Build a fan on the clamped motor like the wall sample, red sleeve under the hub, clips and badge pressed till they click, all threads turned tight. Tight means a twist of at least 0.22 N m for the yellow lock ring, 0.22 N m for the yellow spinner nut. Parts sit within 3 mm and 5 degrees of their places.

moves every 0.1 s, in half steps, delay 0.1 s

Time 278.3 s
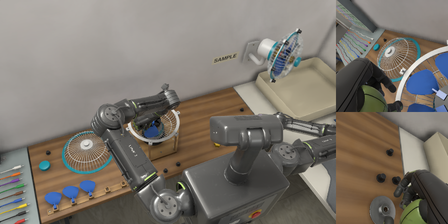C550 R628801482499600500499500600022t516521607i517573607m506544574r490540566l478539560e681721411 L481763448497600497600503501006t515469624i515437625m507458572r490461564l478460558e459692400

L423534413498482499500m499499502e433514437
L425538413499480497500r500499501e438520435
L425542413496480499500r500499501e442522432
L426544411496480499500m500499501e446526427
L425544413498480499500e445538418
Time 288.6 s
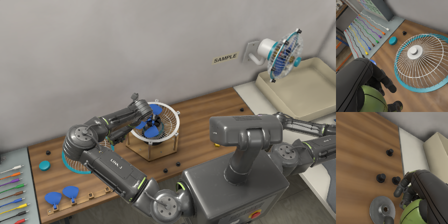C550 R628801482499600500499500600022t516521607i517573607m506544574r490540566l478539560e681721411 L456768432500600498599500517007t515469624i516437625m507457573r490460566l478461560e440695378

L422542404498490499500
L424542404498490499500
L423542406497490501500
L423544406497490501500
L423544408498488499500e487560383
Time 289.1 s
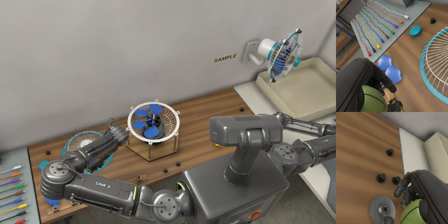C550 R628801482499600500499500600022t516521607i517573607m506544574r490540566l478539560e681721411 L436779406501600496597500525007t515469624i516437625m507457574r490460566l478461560e428704351

L424548411498482499500e497562397
L426550416497480501500e505548417
L445548440497484501500
L468542465497490501500
L486524484
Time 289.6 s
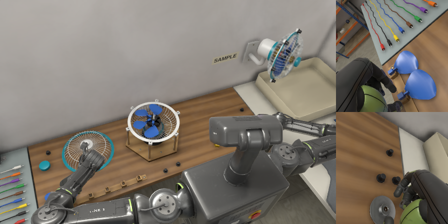C550 R628801482499600500499500600022t516521607i517573607m506544574r490540566l478539560e681721411 L417792384503600495592500538007t515469624i516437625m507457574r490460566l478461560e428717327

hold
hold
hold
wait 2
L501498503
hold
